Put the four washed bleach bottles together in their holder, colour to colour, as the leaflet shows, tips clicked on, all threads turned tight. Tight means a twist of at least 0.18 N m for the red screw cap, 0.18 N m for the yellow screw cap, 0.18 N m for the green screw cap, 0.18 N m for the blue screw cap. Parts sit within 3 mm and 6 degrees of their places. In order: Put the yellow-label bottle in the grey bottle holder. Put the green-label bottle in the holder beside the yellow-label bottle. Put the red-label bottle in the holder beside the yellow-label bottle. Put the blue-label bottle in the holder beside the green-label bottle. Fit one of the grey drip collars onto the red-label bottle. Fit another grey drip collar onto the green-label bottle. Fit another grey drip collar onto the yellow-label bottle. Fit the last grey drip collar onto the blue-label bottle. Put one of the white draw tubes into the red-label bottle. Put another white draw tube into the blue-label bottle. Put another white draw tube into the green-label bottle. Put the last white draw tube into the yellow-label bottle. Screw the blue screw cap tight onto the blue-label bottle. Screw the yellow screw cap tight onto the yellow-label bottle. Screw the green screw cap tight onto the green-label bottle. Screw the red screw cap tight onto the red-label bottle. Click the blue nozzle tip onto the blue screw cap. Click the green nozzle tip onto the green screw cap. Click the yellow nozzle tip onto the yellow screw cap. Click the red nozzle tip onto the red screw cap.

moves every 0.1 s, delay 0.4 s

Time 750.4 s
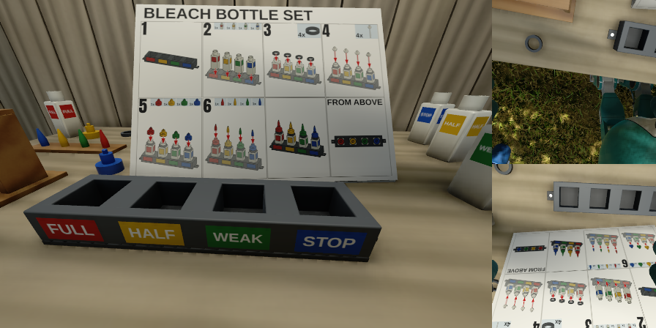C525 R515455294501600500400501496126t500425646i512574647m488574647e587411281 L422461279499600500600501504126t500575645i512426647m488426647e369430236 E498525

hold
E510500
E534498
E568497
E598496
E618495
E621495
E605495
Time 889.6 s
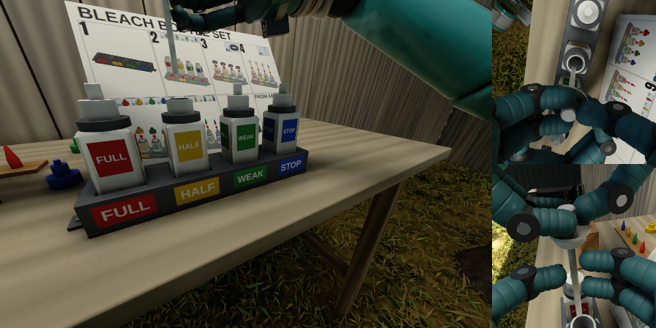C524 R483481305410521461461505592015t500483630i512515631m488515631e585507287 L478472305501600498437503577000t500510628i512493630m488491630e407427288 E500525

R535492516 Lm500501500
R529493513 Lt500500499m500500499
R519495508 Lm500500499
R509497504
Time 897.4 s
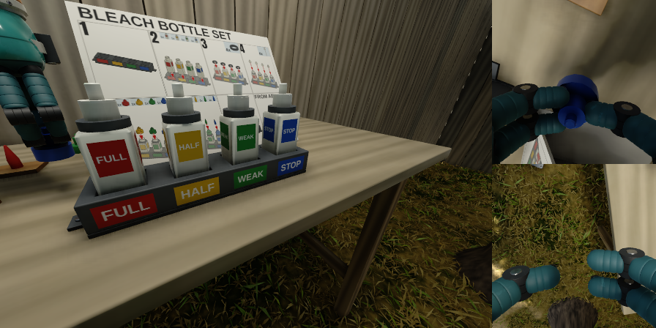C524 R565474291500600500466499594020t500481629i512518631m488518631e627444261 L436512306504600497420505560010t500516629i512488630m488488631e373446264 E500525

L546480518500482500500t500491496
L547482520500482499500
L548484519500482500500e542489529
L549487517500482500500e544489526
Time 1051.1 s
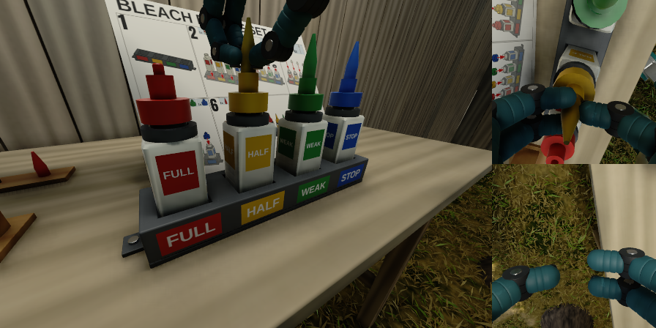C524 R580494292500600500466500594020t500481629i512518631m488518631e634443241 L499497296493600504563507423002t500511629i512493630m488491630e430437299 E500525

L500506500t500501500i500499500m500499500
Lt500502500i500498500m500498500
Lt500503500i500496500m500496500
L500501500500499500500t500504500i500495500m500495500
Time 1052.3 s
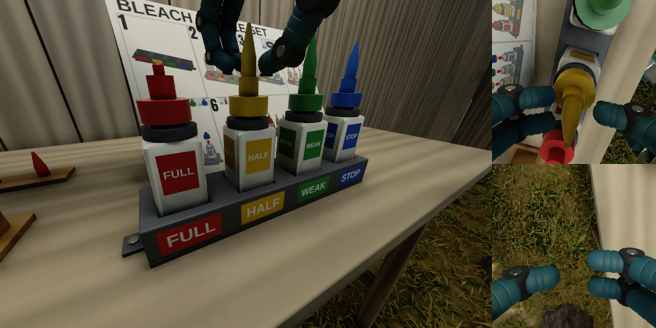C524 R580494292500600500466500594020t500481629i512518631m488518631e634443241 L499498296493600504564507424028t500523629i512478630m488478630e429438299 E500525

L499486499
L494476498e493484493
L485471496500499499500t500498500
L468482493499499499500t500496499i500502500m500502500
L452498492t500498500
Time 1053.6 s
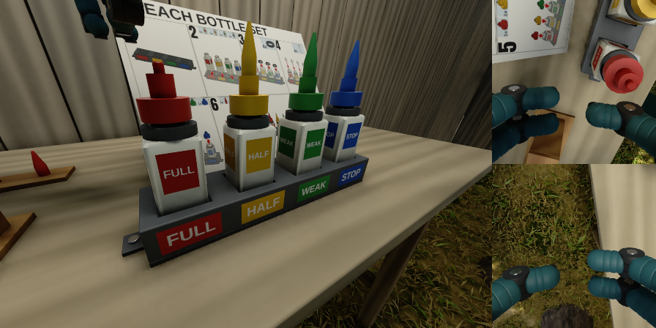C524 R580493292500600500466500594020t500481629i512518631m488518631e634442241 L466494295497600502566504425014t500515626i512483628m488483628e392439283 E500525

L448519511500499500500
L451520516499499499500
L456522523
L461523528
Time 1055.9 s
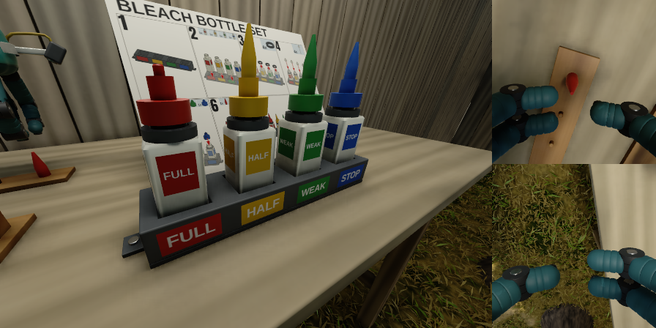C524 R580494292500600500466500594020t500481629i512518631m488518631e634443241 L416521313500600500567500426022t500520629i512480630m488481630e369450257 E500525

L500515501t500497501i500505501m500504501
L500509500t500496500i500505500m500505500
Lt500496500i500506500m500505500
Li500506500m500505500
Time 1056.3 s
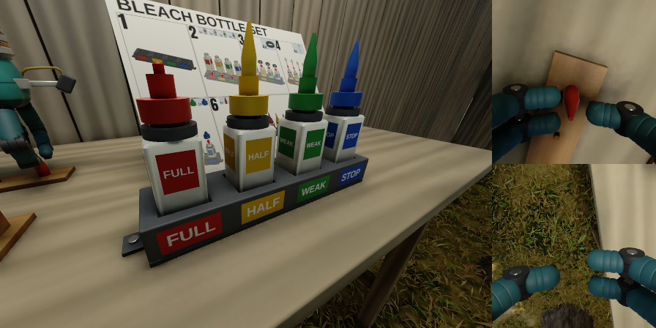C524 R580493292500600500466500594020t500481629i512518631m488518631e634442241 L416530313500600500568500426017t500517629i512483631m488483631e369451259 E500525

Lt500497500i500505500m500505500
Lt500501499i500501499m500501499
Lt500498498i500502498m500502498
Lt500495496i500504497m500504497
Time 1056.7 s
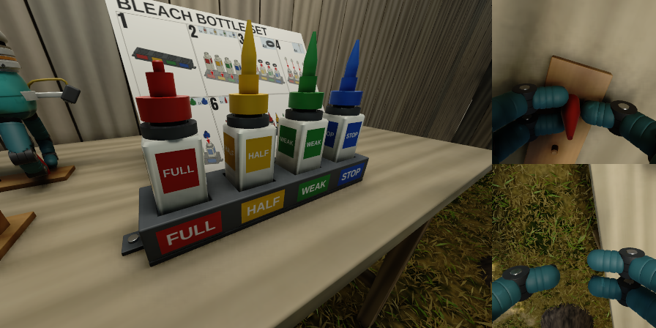C524 R580493292500600500466500594020t500481629i512518631m488518631e634442241 L416533313500600500568500426007t500513630i512489631m488489631e369452260 E500525

Lt500492496i500505497m500505497
L500499500t500494496
L500493500t500494497i500505497m500506497
L502485498
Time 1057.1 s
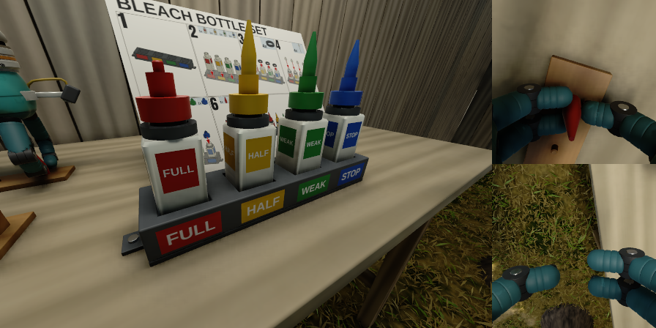C524 R580493292500600500466500594020t500481629i512518631m488518631e634442241 L416532313500600500568500426005t500513629i512491630m488490630e369452260 E500525

L510477489i500505498
L520470480
L527467474499500500500
L532467473
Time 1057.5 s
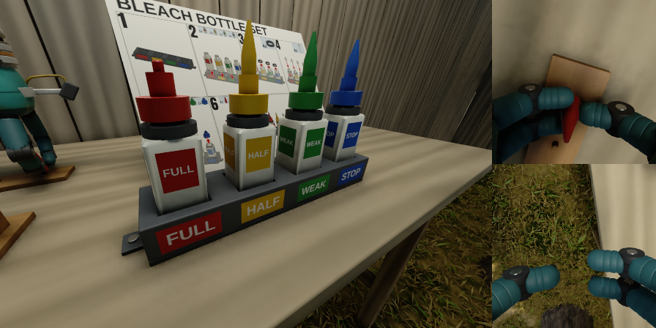C524 R580493292500600500466500594020t500481629i512518631m488518631e634442241 L416529312500600500568500427003t500511628i512492630m488491630e369451259 E500525

L538468475
L543470478
L545473484e518491528
L548474488499499500500e524490535
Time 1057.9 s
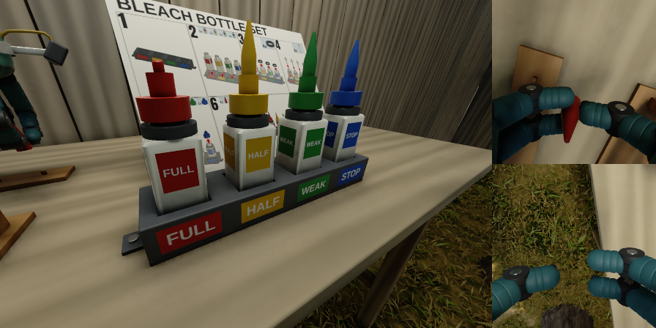C524 R580493292500600500466500594020t500481629i512518631m488518631e634442241 L429514301500600500568500427003t500511628i512492630m488491630e369447257 E500525

L550474489e532489539
L550476489e535490538
L550477490499500500500e540487536
L550478489e544485533
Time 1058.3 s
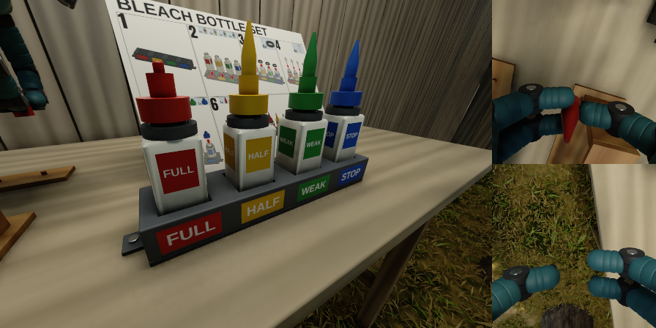C524 R580493292500600500466500594020t500481629i512518631m488518631e634443241 L446504295500600500568500427003t500511628i512492630m488491630e377443268 E500525

L550480489e546485529
L546486489e543487523
L533497492
L519506495
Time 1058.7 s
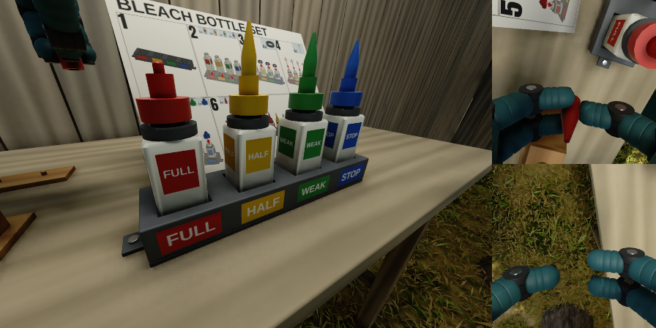C524 R580494292500600500466500594020t500481629i512518631m488518631e634443241 L467494290499600500569500427003t500511628i512492630m488491630e394438284 E500525

L507506498
hold
hold
hold
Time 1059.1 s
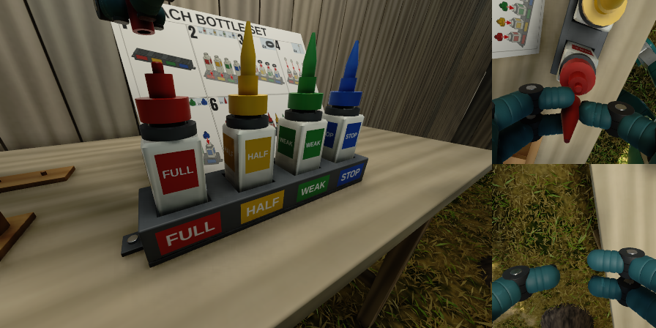C524 R580493292500600500466500594020t500481629i512518631m488518631e634443241 L482492287499600499569500427003t500511628i512492630m488491630e409434292 E500525

L500503500501500502500
L500505500502499505500
L500507499502500505500m500507496
L500508500502500503500
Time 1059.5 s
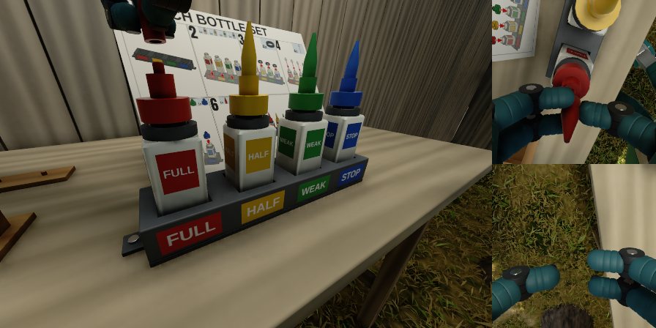C524 R580493292500600500466500594020t500481629i512518631m488518631e634443241 L482492287500600500569500427003t500511628i512492630m488491630e409435292 E500525

L499509500
L500507500
L500505500
hold
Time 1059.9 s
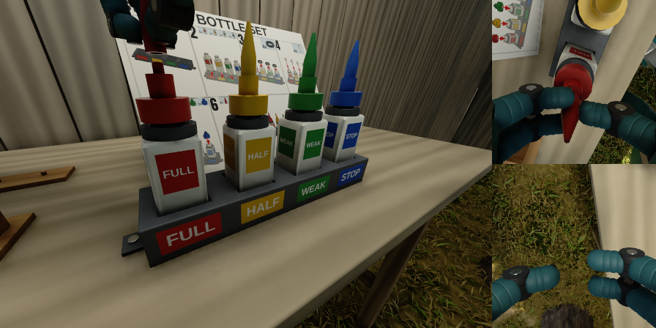C524 R580493292500600500466500594020t500481629i512518631m488518631e634443241 L482495287494600502569506428003t500511628i512492630m488491630e412435294 E500525

hold
L500506500i500505498
L500510500t500493497m500508496
L499512500
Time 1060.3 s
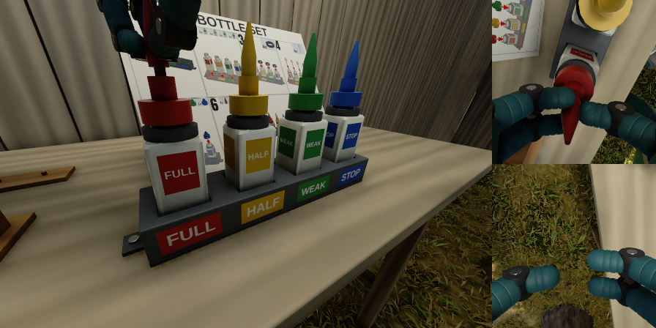C524 R580494292500600500466500594020t500481629i512518631m488518631e634443241 L482496287494600503569506428003t500511628i512492630m488491630e413435294 E500525

L499513500
Lt500493497i500506498m500507498
hold
L500504500
L500500500
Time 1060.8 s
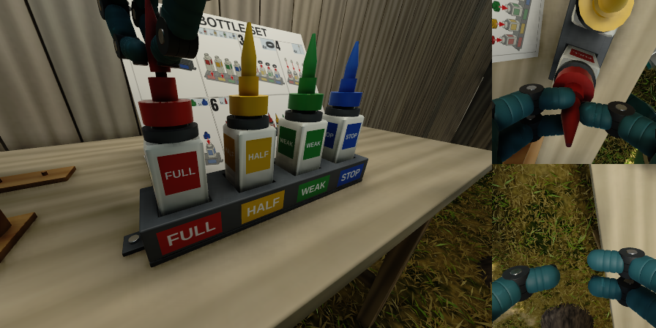C524 R580494292500600500466500594020t500481629i512518631m488518631e634443241 L482498287494600503569507428003t500511628i512493629m488491629e413437295 E500525

L500497500
L500495500
L500495500
hold
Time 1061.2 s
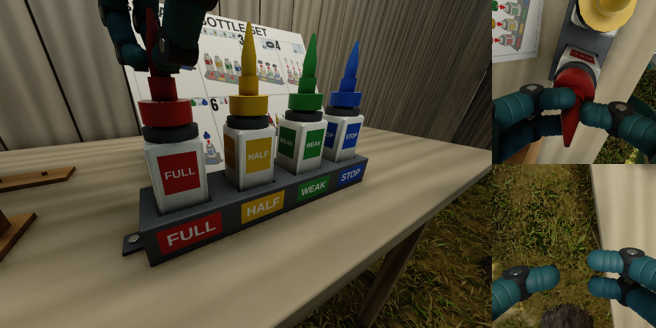C524 R580494292500600500466500594020t500481629i512518631m488518631e634443241 L482498287494600503569506428002t500512628i512493629m488491629e413437295 E500525

hold
hold
L500503500t500496498i500503498m500504498
L500505500t500500501i500501500m500501500
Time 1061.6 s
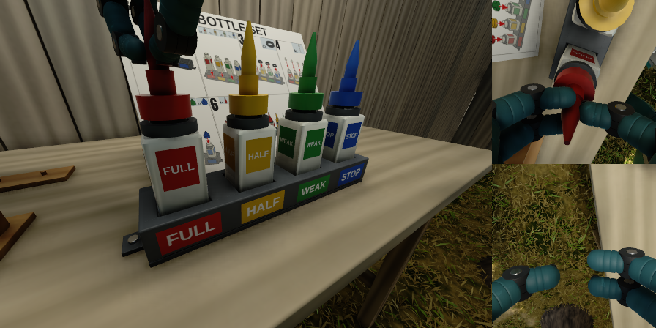C524 R580493292500600500466500594020t500481629i512518631m488518631e634443241 L482497287493600503569506428002t500511629i512493630m488491630e413436294 E500525

L500504500t500502500i500498500m500498500
Lt500503500i500497500m500497500
L500502500500499500500t500504499i500496500m500496500
L500501500t500508500i500489501m500491501
Lt500510500i500485500m500488500
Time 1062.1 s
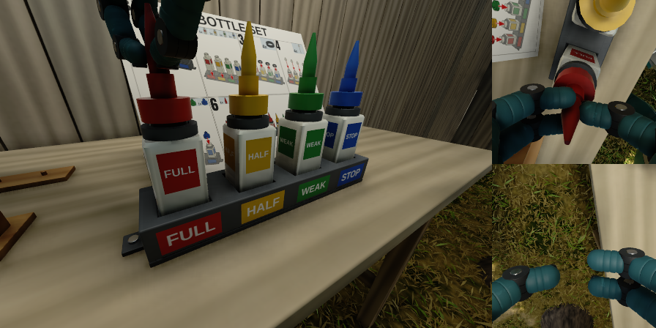C524 R580493292500600500466500594020t500481629i512518631m488518631e634443241 L482498287494600503569506428003t500512629i512493630m488491630e413437294 E500525

Lt500506500i500489500m500491500
L500499500500499500500t500503501
Li500499501
hold
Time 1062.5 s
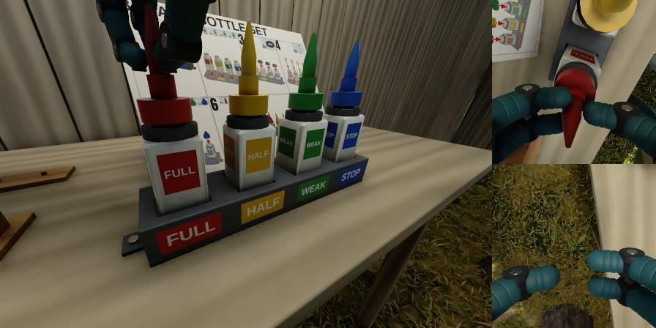C524 R580493292500600500466500594020t500481629i512518631m488518631e634443241 L482498287494600503569506428016t500519629i512486630m488485631e413437295 E500525

L500499500500499500500t500503500i500497500m500497500
L500496500t500510501i500489502m500489502
L500491500t500514506i500485508m500485508
L500481499t500512507e500488495
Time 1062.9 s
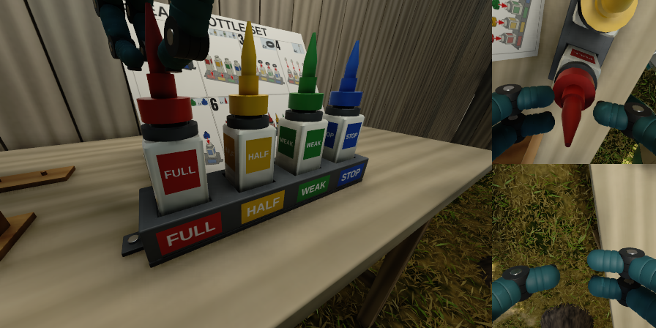C524 R580493292500600500466500594020t500481629i512518631m488518631e634443241 L482498287494600503570506429029t500523630i512478630m488478630e413437294 E500525

L501472498i500493505e500482493
L506466489499501499500e503480493
L511466479498501497500
L513469473498501497500
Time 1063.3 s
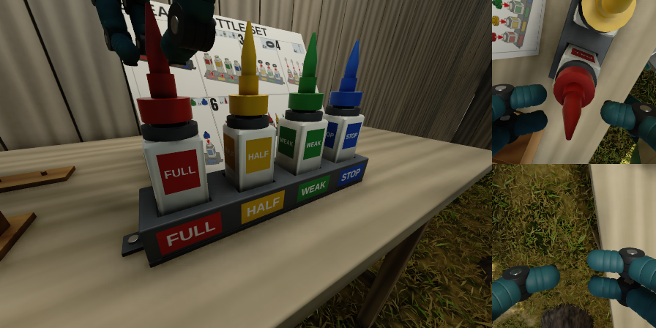C524 R580493292500600500466500594020t500481629i512518631m488518631e634443241 L482495287494600502571506430051t500534633i512466636m488466636e413434293 E500525

L513472472499502497500
L511480477499502497500t500501500
L508489484
L504495492499500499500
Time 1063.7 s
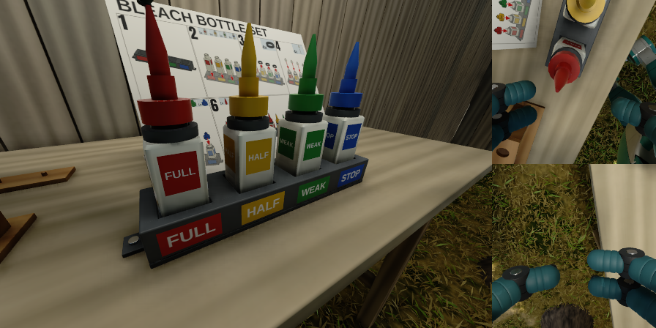C524 R580494292500600500466500594020t500481629i512518631m488518631e634443241 L485481281496600501570503429059t500539637i512462639m488462638e415426291 E500525

hold
hold
hold
hold
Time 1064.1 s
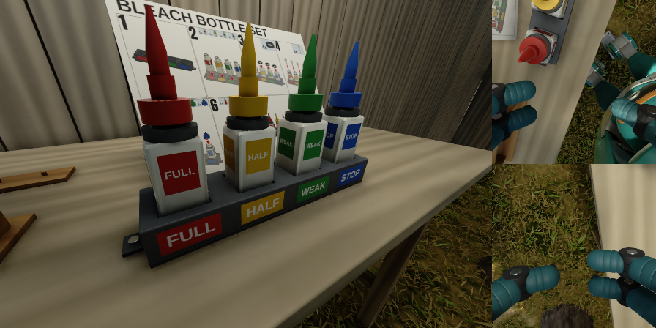C524 R580494292500600500466500594020t500481629i512518631m488518631e634443241 L490474272500600501569501427060t500539637i512462639m488462638e418422290 E500525

hold
hold
hold
hold
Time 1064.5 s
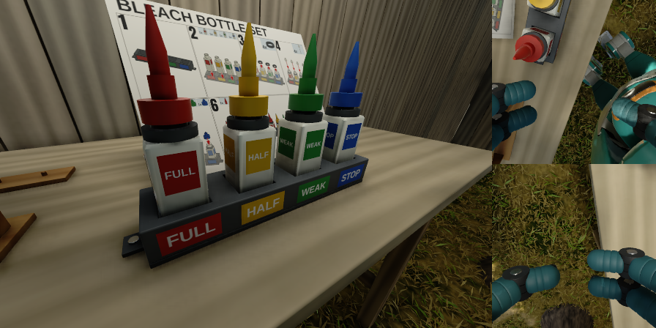C524 R580494292500600500466500594020t500481629i512518631m488518631e634443241 L490474272500600500569500428060t500539637i512462639m488462638e418422290 E500525

hold
hold
hold
hold
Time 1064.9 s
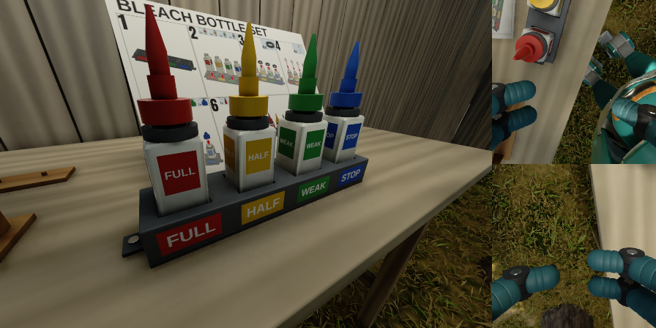C524 R580494292500600500466500594020t500481629i512518631m488518631e634443241 L490474272500600500569500428060t500539637i512462639m488462638e418422290 E500525

done
